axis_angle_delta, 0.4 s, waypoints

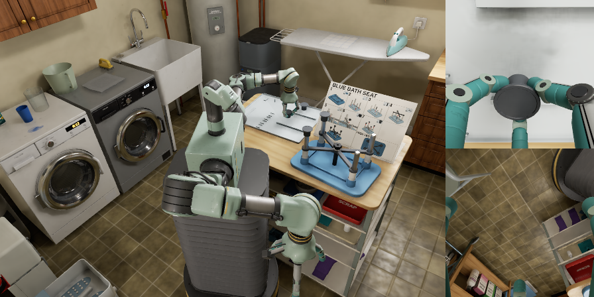R 334 -455 1112, 0 0 -100, 0 100 0, 142, tips 0 -82 147, 71 41 147, -71 41 147. L 278 643 899, 0 0 -100, 100 6 0, 25, tips 0 18 145, 18 -12 146, -19 -11 146. Base. Camera 300 -960 1952, -20 75 -63, 98 19 -9

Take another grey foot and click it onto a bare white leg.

right position: 0.0 0.0 0.0; rotation: 0.99 -0.16 0.03 0.1
left position: 8.2 -8.0 11.8; rotation: 0.07 0.06 -1.00 0.6; gripper: 1.0; thumb: 0.0 -2.1 -1.1; index: -2.7 1.7 -1.8; middle: 2.8 1.6 -1.8
base: 0.0 0.0 0.0
